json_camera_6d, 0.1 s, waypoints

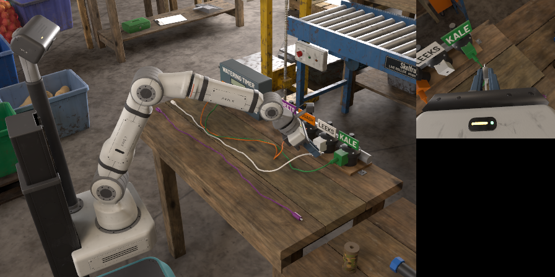R 342 41 1515, 69 62 38, -1 54 -84, 12. Base. Camera 1834, -7 -84 -54
{"arm": {"position": [0.342, 0.041, 1.515], "rotation": [0.728, -0.573, -0.377, -0.015, 0.536, -0.844], "gripper": 0.012}, "base": [0.000, 0.000, 0.000]}

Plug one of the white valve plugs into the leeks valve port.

{"arm": {"position": [0.324, 0.033, 1.572], "rotation": [0.690, -0.707, -0.153, 0.320, 0.488, -0.812], "gripper": 0.000}, "base": [-0.001, 0.000, 0.000]}
